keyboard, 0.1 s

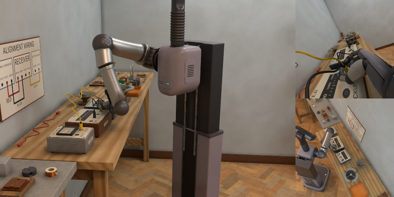R -237 458 1551, -88 26 38, 40 0 92, 10, tips 15 23 91, 15 56 91, 5 36 62, -8 34 56. Base. Camera 1418, 0 26 96, 100 0 0

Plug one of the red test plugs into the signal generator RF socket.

> d9 r10 s5 z2
